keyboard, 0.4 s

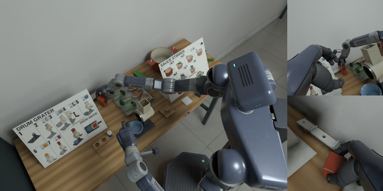R -295 1110 774, -17 95 -26, -83 0 56, 43, tips 15 18 125, 23 76 126, 6 75 125, -10 41 66, -22 39 59. L -81 898 440, -5 75 66, 39 63 -67, 44, tips 15 -17 124, 24 -76 125, 6 -76 125, -10 -40 66, -22 -39 60. Base. Camera 1173, -1 81 59, 100 1 0

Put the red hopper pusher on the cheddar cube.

R> x19 thumb 0 2 0 index 0 -5 0 middle 0 -2 0 L> x1
